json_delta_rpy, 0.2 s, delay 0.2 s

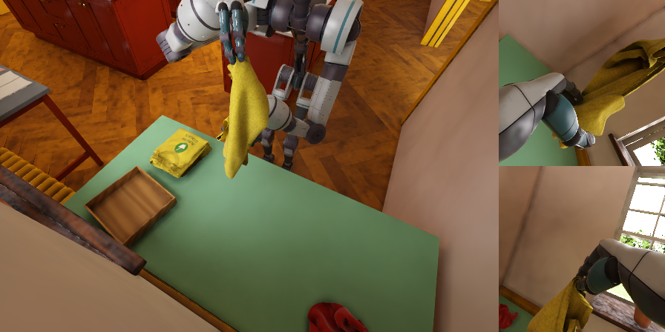R 742 60 647, 56 45 -69, 73 13 67, 0, tips 22 50 154, 29 68 156, 6 61 154. L 723 37 331, 99 -11 1, -11 -99 0, 81, tips 21 -7 153, 30 -109 154, 6 -108 154. Base. Camera 1232 350 974, -51 -26 -82, -48 88 2

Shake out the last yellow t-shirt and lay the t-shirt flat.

{}
